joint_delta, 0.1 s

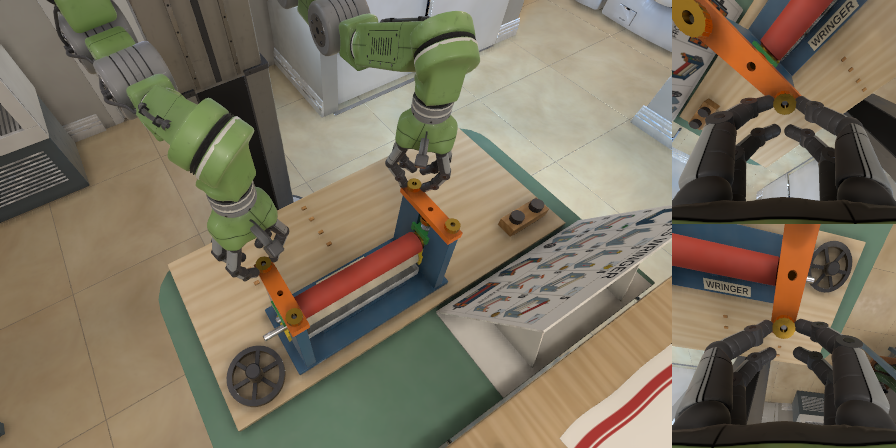R joints -8 -13 93 34 118 150 -156, 508 -140 233, 0 0 -100, 21 -98 0, 22, tips 18 -19 147, 18 19 147, -18 19 146, -18 -18 146. L joints -3 -10 84 44 108 162 154, 510 176 233, 0 0 -100, -72 -69 0, 20, tips 18 19 147, 18 -18 146, -18 -11 144, -18 8 143. Torso joints 829. Base. Camera 851 -181 800, -48 26 -83, 51 86 -3

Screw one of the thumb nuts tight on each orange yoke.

R501498504497502498484482t500522489i500468483m500471485r500529484 L500500499501500500501485t501491498i500508497m500500500r500500500 B500500500
